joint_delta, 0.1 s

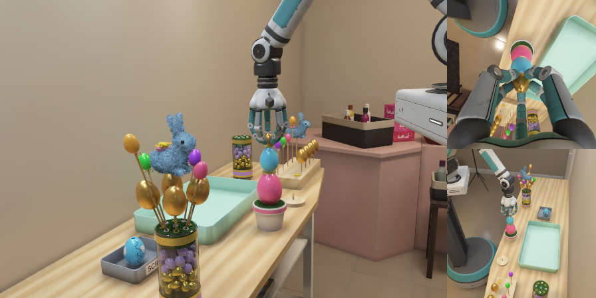R joints 35 29 112 0 39 16, 461 -281 280, -1 0 -100, 63 -78 -1, 27, tips 0 -21 147, 20 -6 146, 13 18 146, -13 17 147, -21 -7 146. Torso joints 827. Base. Camera 462 848 507, 12 -97 -22, -99 -11 -4

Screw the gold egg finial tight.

R501503499503499761486t500517490i478508487m487482487r515481486l522505488 B500500500
